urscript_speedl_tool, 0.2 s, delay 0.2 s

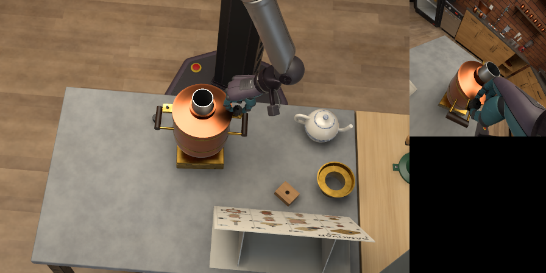R 139 1507 806, 0 100 -1, -99 0 12, 10, tips 15 29 124, 16 64 125, 7 43 66, -9 40 59, -21 40 53. Base. Camera 2571, 3 90 43, 100 -3 0

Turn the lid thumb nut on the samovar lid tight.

speedl(in_tool([-0.002, -0.002, 0.002, 0.00, 0.00, 1.76]), a=5)
rq_move(255)
set_thumb([0.000, 0.000, 0.000])
set_index([0.000, 0.000, 0.000])
set_middle([0.000, 0.005, -0.002])
set_ring([-0.001, 0.004, -0.007])
set_little([-0.001, 0.005, -0.005])
set_base([0.000, 0.000, 0.00])
